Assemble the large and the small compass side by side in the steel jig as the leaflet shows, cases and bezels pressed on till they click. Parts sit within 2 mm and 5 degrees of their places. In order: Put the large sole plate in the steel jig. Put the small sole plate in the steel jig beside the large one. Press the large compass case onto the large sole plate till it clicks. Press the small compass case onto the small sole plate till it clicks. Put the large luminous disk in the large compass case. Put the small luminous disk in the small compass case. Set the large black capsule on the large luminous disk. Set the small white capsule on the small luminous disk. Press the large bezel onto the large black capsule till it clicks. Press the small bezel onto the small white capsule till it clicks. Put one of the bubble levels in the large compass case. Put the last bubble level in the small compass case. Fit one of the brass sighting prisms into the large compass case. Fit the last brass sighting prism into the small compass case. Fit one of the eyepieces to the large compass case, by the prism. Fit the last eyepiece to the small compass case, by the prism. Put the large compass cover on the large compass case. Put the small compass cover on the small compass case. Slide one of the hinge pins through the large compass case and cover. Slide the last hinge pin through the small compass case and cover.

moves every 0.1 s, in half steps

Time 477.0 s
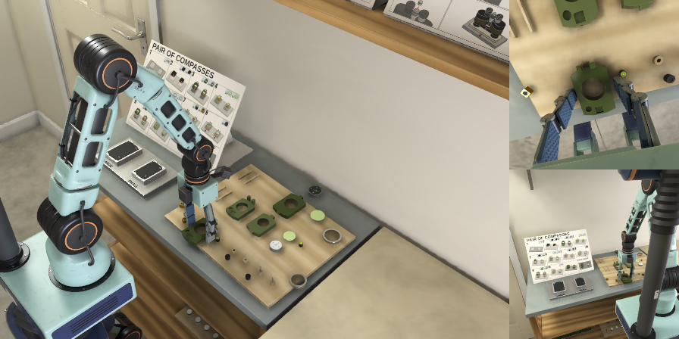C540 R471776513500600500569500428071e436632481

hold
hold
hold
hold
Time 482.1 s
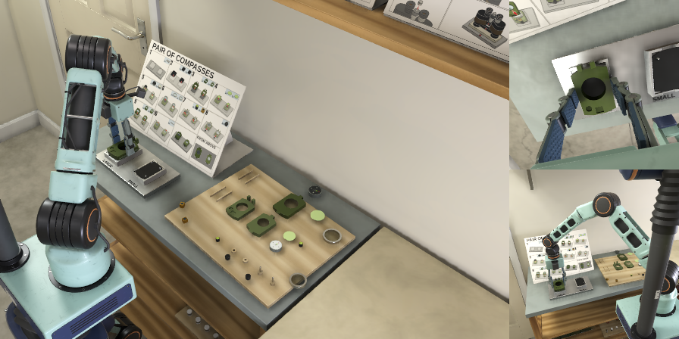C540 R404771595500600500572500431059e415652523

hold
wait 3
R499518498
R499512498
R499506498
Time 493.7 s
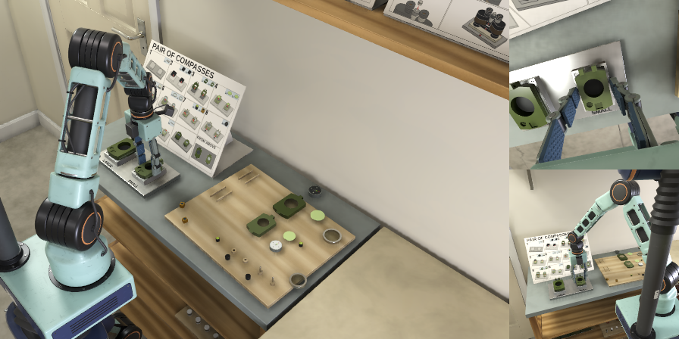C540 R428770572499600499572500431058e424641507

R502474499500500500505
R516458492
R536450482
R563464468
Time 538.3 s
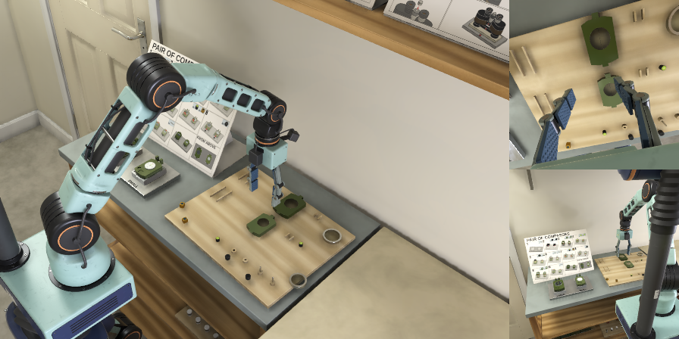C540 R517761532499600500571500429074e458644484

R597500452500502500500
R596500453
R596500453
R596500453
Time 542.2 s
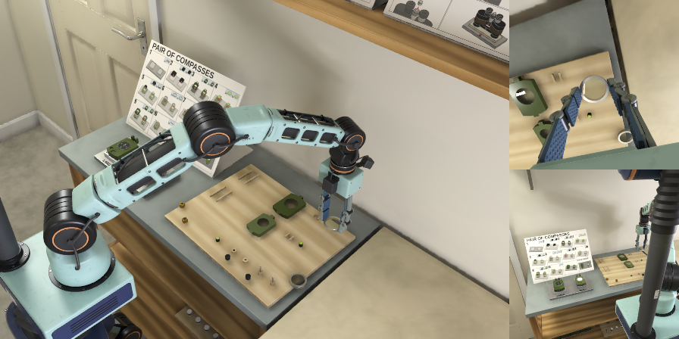C540 R559763512500600500570500428051e482667479

R433462538
R417488546501500502500
R408500552
R408500550
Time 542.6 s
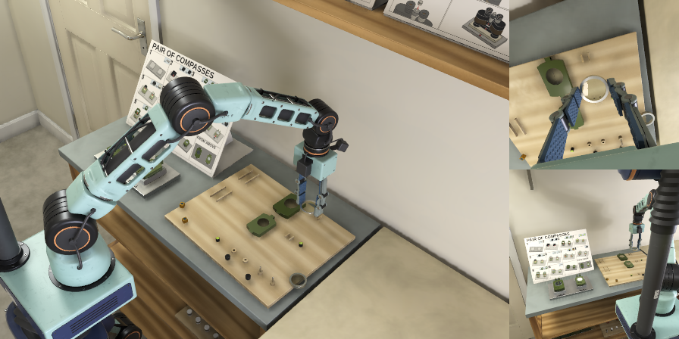C540 R542758522500600500570500428051e471654481

R408500552
R408500552501498502500
R410500551
R408500552e461476510
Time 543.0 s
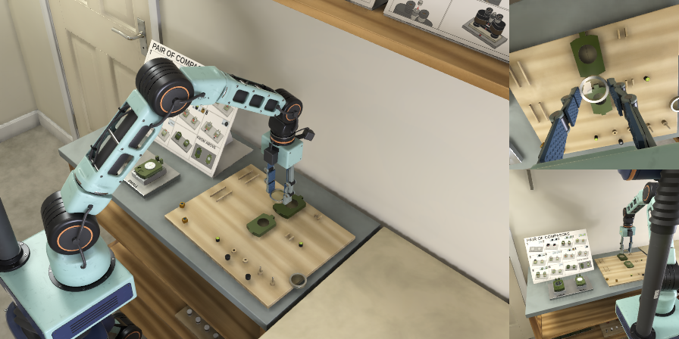C540 R522758532500600500570500429051e460646485

R409500554e461478510
R408500552e461480515
R408500552
R410500551498498501500
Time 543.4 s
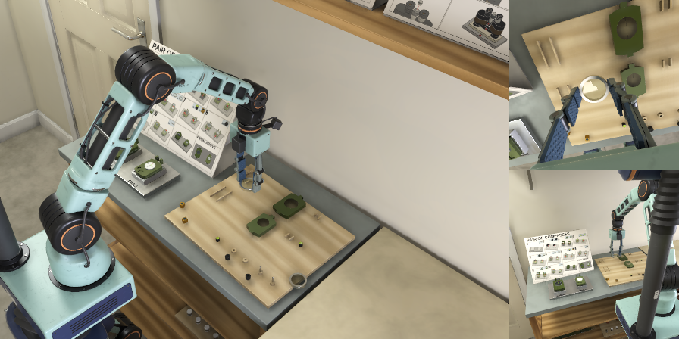C540 R501758544500600500570500429051e451641488

R410500551
R408500552
R408498552
R410500551
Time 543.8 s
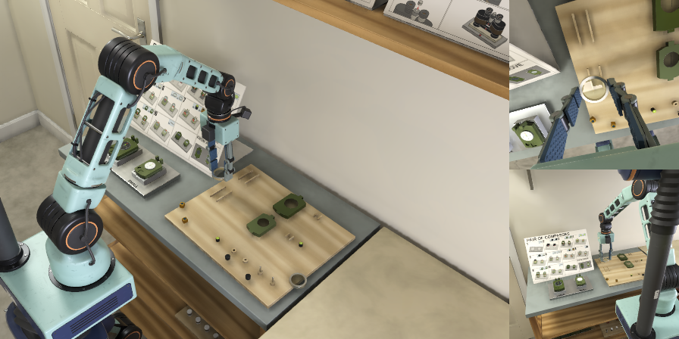C540 R481758555500600499571499429051e443639492

R408500552
R408500552
R411500553
R409500554503498501500
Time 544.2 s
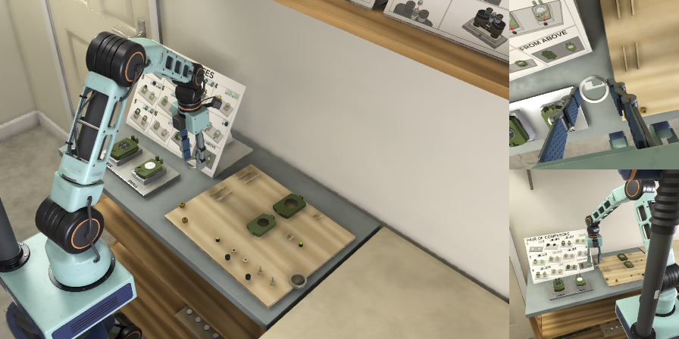C540 R460758566500600499571499429051e436639497

R408500552
R408500552
R410500551
R410500551
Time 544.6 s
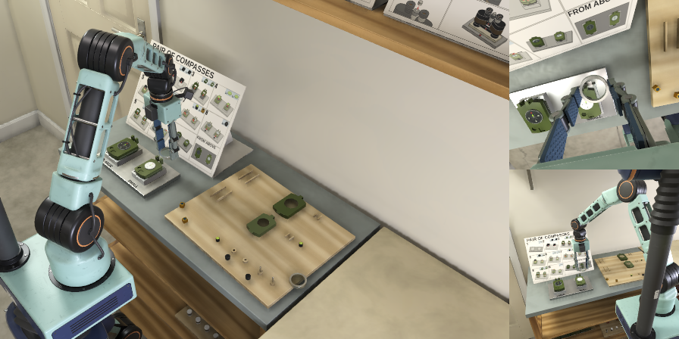C540 R440758577500600500571500430051e430640503

R408500552
R409500554500498500500
R410500551
R411500548
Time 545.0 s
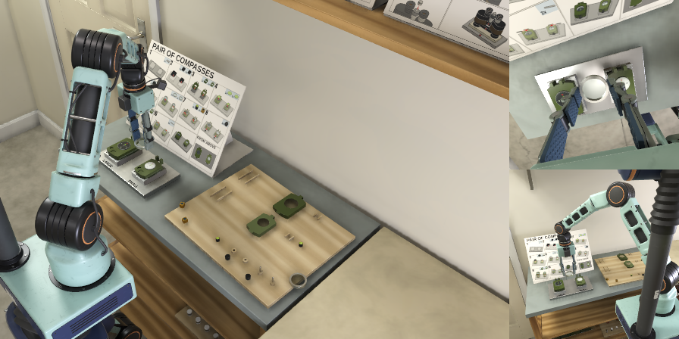C540 R419758588500600499572499430051e423644512

R422506542
R439514536
R464520522
R483524511
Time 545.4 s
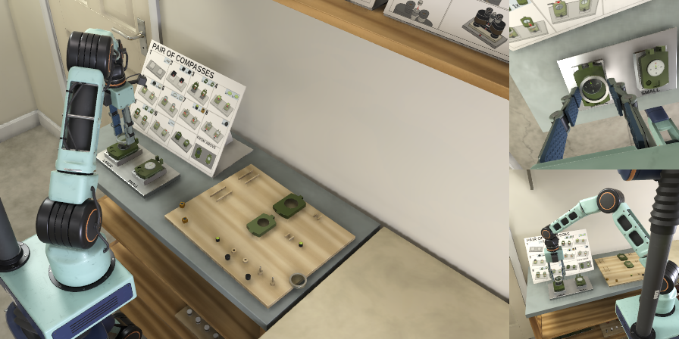C540 R405761595500600499572499430051e417649519

R495518504
R498512501
hold
hold
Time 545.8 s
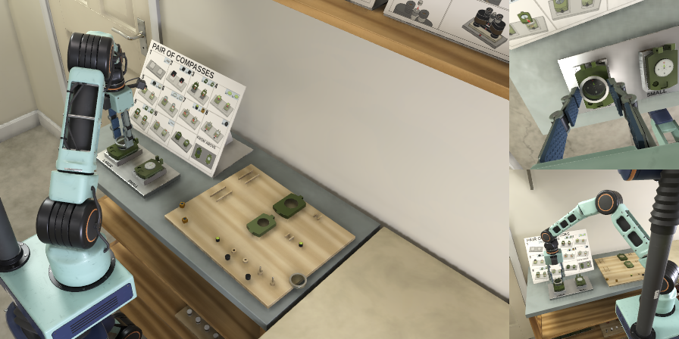C540 R404764596500600499572500430051e417650520

hold
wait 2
R502506499
R502512499
R500514500
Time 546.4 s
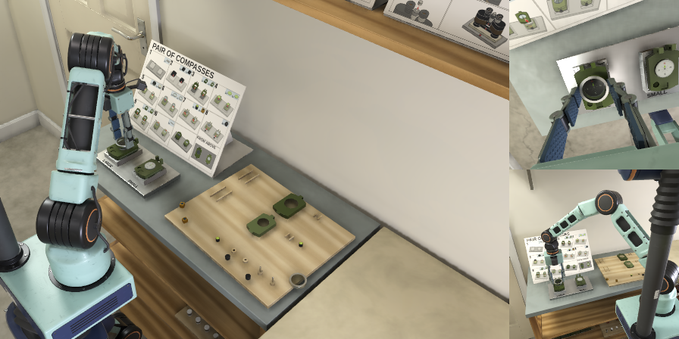C540 R405765596500600499572500430051e417651521

R500510500
R500508500
hold
R500502500
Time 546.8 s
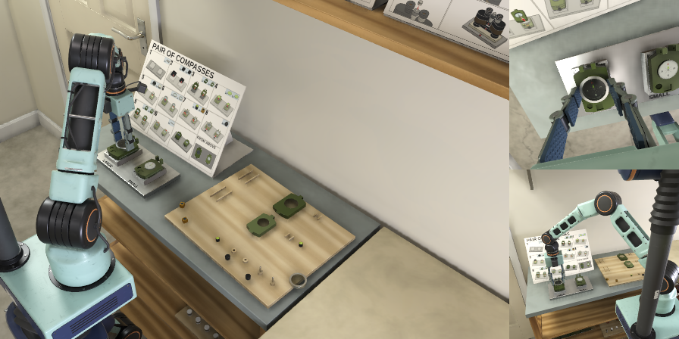C540 R405767596500600499572500430051e417651521

hold
hold
R500500500500500500510
R500500500500500500507
hold
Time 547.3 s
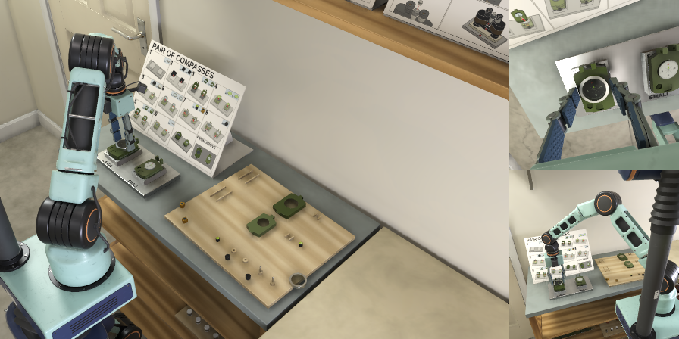C540 R405767596500600499572500430058e417651521

hold
R500498500
R500492500
R500490500e507498497
R500490500
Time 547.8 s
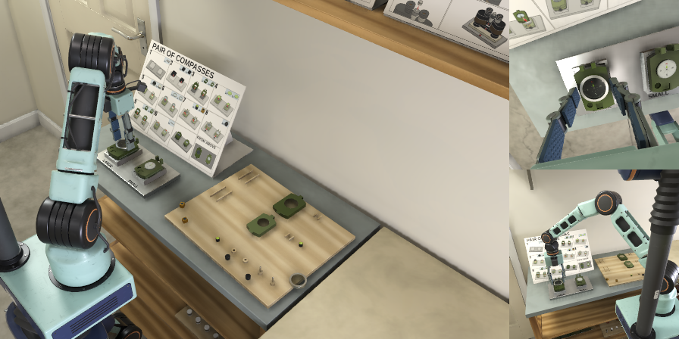C540 R405766595500600499572500430058e418651521

R500492500
hold
hold
R500502500500500500480
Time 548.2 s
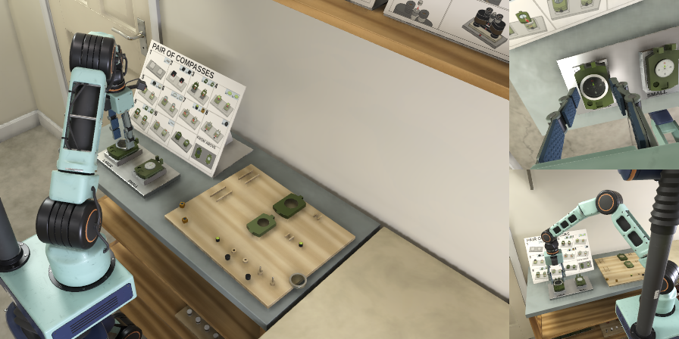C540 R405765596500600499572500430058e418650520

hold
hold
hold
hold
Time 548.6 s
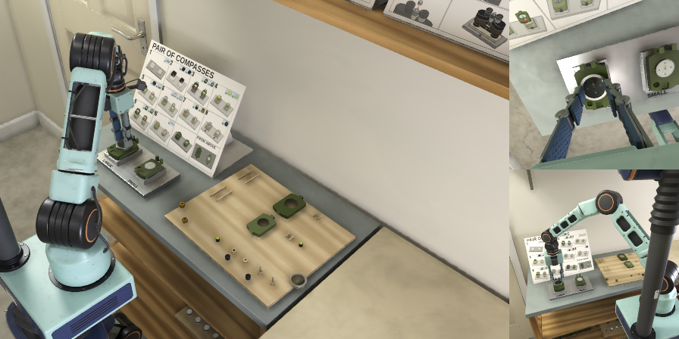C540 R405765595500600499572500430038e418651520

R500504500
R500508500
R500514500
R500518500
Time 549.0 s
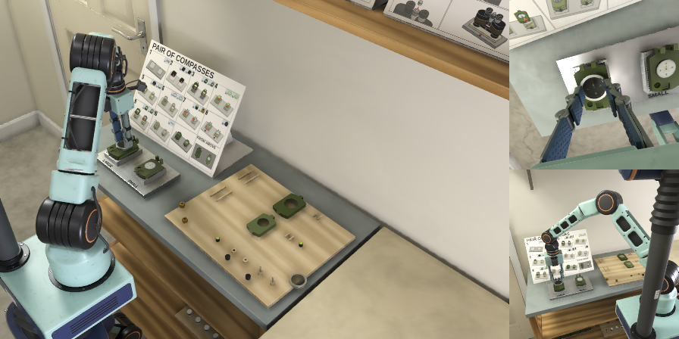C540 R405766595500600500572500430038e418651521

R500524500
R500528500
R502528499
hold
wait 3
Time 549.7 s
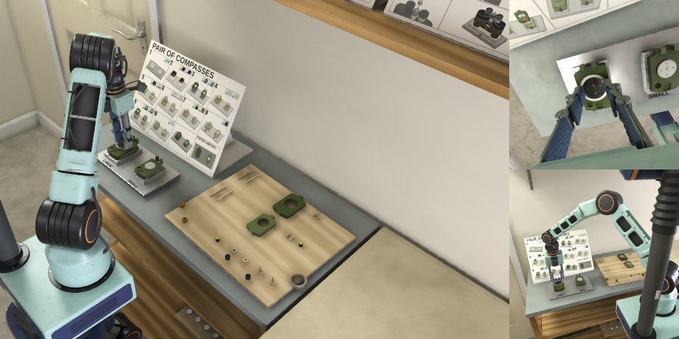C540 R405766595500600500572500431039e418651521

R502516499
R503502497497500499528
R519484482
R539468462
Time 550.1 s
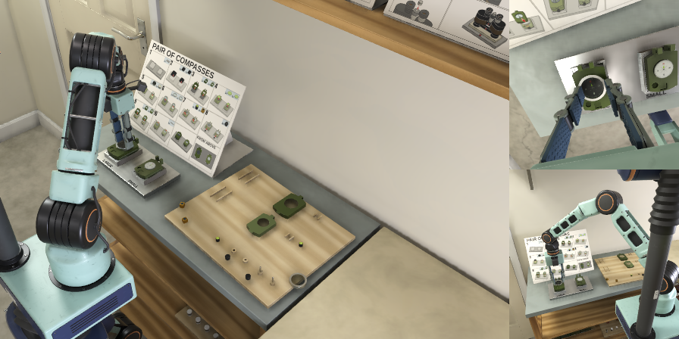C540 R406765594500600499572499431045e419650519

R558472444
R570492431
R575502427
R575500427
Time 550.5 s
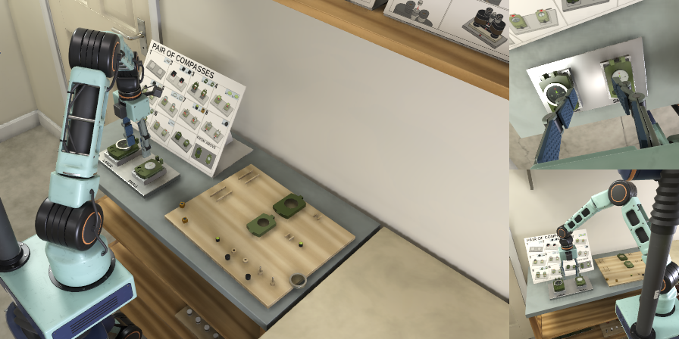C540 R421761580500600500572500431067e424641507

R577498426498502501500
R577500426
R577502426
R576500424
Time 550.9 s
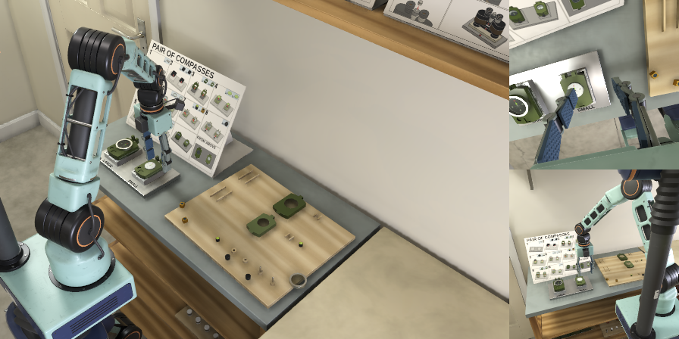C540 R439761564499600500571500430067e428636496

R574500425
R575500427
R577500426499502498500
R577500426
